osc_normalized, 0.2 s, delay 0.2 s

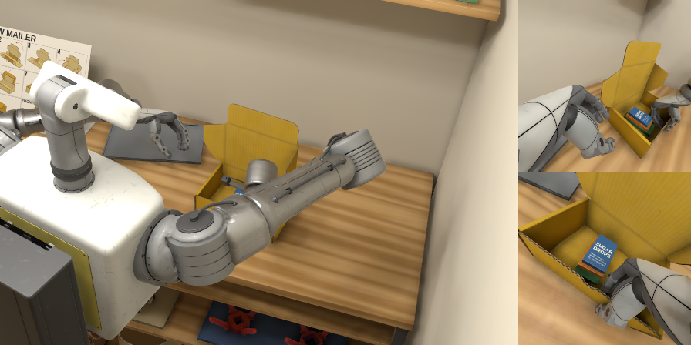R 553 -74 816, -35 2 -94, 92 17 -35, 6, tips 16 36 132, 23 57 131, 6 58 130, -11 59 129. L 590 191 947, -19 -62 -76, -96 27 2, 37, tips 14 -25 134, 25 -78 135, 6 -79 135, -11 -80 132. Base. Camera -522 -645 2111, 66 34 -67, 50 -86 6

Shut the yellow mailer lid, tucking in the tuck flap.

[0.000, 0.000, 0.000, 0.000, 0.000, 0.000, 1.00, 0.000, 0.000, 0.000, 0.000, 0.000, 0.000, 0.000, 0.000, 0.000, 0.000, 0.000, 0.000, 0.118, 0.034, 0.008, -0.118, 0.023, 0.171, 0.24, 0.000, 0.000, 0.000, 0.000, 0.000, 0.000, 0.000, 0.000, 0.000, 0.000, 0.000, 0.000, 0.000, 0.000, 0.000]
